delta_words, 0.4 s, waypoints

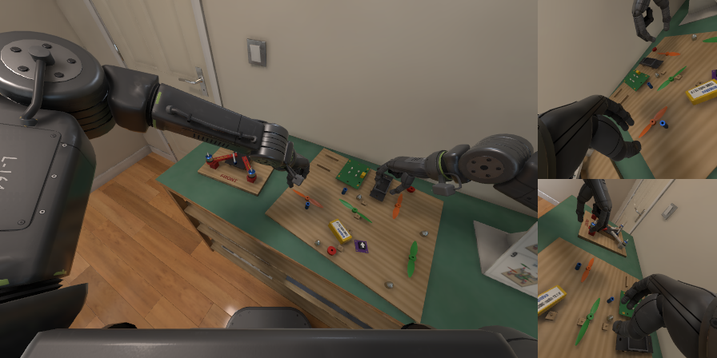R 322 387 300, 0 100 0, -49 0 87, 27, tips 13 19 105, 20 59 105, 5 59 105, -8 34 55, -18 32 50. L 78 407 332, -1 100 -2, -73 -2 -69, 24, tips 13 -21 104, 20 -58 105, 6 -58 105, -8 -34 55, -18 -33 50. Base. Head 0 50. Camera 560, 0 77 64, 100 0 0

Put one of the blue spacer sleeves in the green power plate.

R right 0 close 1t500500500i500499500m500500500l500500499 L right 57 down 64 near 2 tipaway 1 ccw 12 open 1t500500500i500500500m500500500r500500500l501500499
